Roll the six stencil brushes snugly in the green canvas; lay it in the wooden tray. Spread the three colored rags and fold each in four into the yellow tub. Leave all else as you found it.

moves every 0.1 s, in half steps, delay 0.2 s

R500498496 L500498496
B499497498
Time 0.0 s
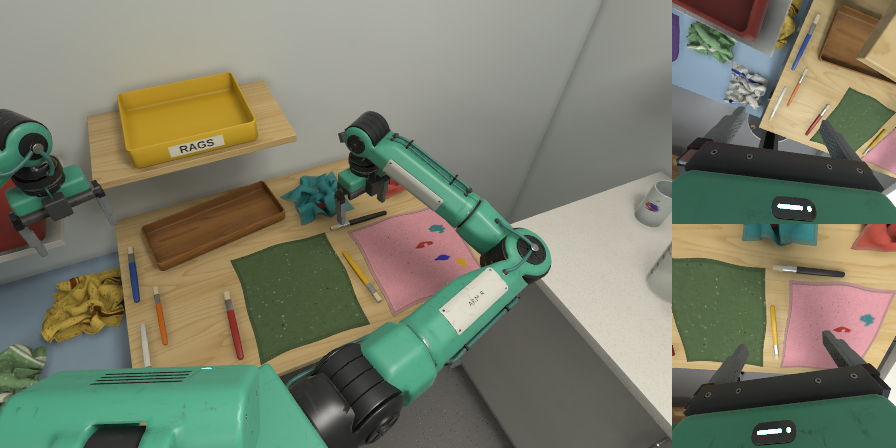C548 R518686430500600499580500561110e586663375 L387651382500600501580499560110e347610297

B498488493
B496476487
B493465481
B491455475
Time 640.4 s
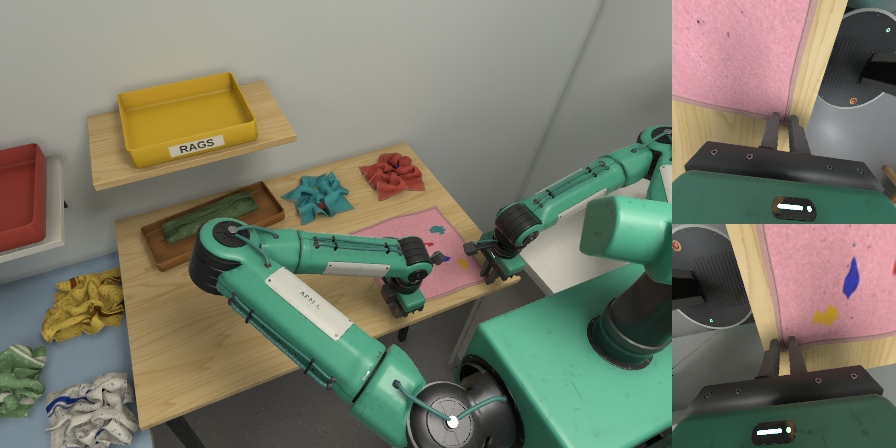C548 R598728411497600506462494592014e683653442 L539728388498600506539507408014e458638359

R498502504504500502497 L498504502502500502497
L498502502
R498502504502500500497 L498502504502500502497
hold
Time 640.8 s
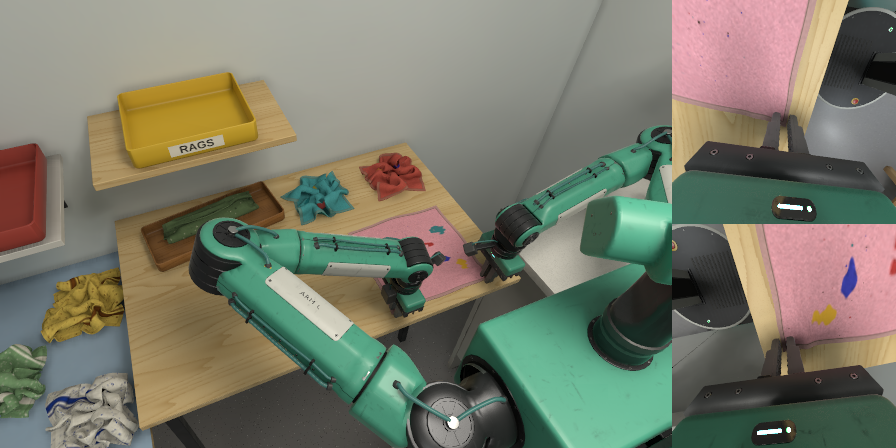C548 R598728411497600507462492592009e683653443 L539728388497600507538508408011e458638359

R498502502502500502500 L498502502502500500497
L498502502
R500500500502500502500 L498502500502500502500
R500500502 L498502500
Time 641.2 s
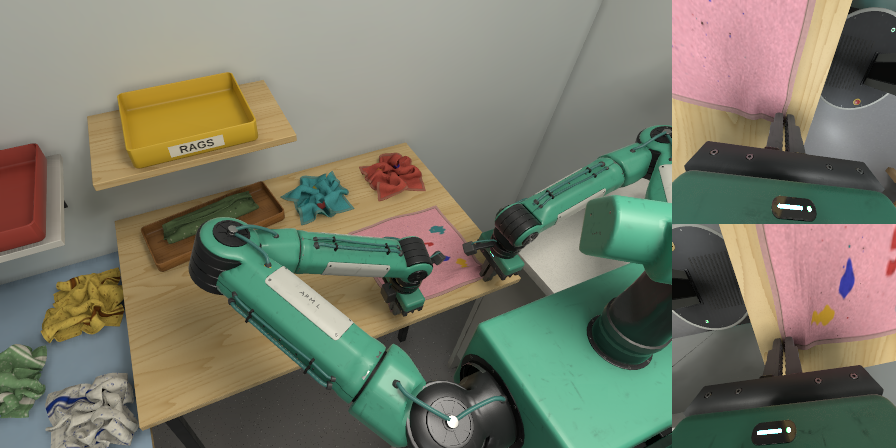C548 R598728412496600508462491592005e683653443 L538728389497600508538509408004e458638359

R500502502502500500500 L500502500502500502497
R500502500502500500497
hold
hold
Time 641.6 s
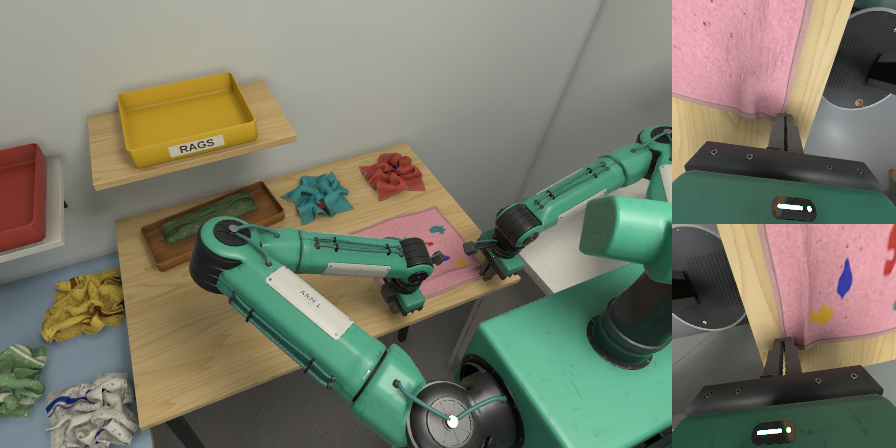C548 R598728412496599510462489592004e683653443 L538728390496599510538510408001e459638359

hold
L498502498500500500507
R500502498500500500507
L500504500500498500490
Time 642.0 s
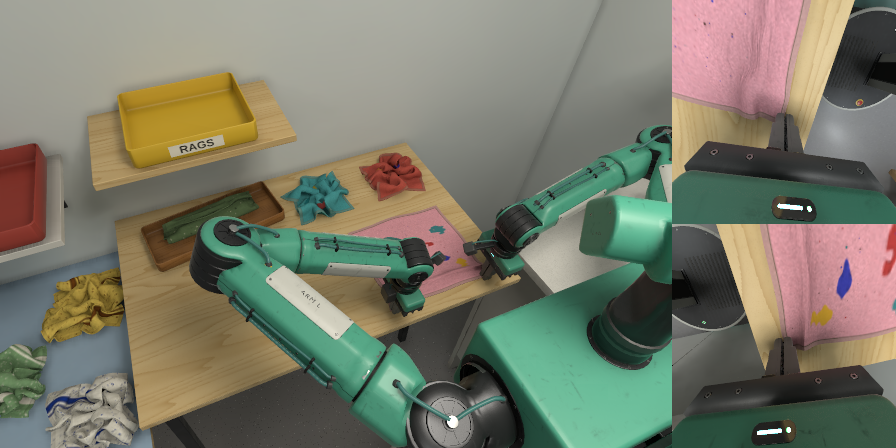C548 R598728412496599510462489592002e683653443 L538728390496599510538511408001e459638359

hold
L500504498500500500500
hold
hold
R500496498498498500510 L500498498500500500512
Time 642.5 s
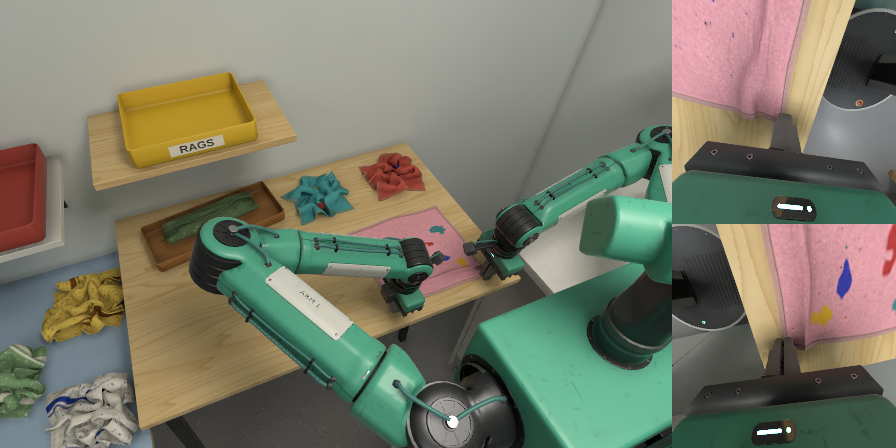C548 R598728412496599510462489592003e683653443 L538728390496599510539511408000e458638359

R500492498498498500509 L500492498
R500492498500500500500
hold
hold
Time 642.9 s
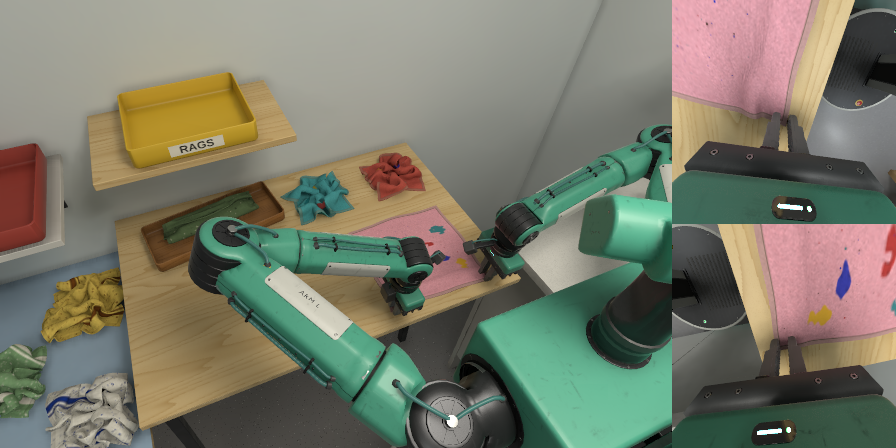C548 R598727413496599509461490592012e683653442 L538727390496599510539510408012e458638359

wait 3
L500498498
hold
R502500498
hold
R500500498
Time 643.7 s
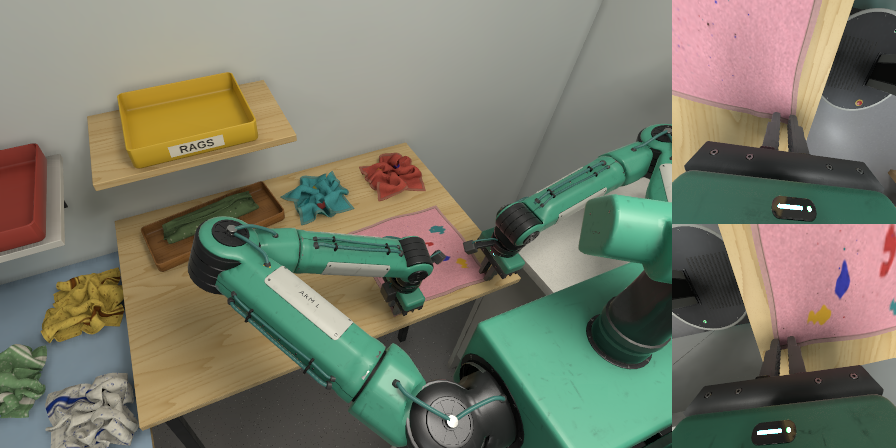C548 R598727412496599510461490592012e683652443 L538727390496599510539511408012e458637359

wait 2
R500492498498500500520 L502490500498500500520
R500484500496500498500 L502484502496500498500
R500482504494502498500 L502482504494500496500
R496484508492502496500 L500484508492500496500
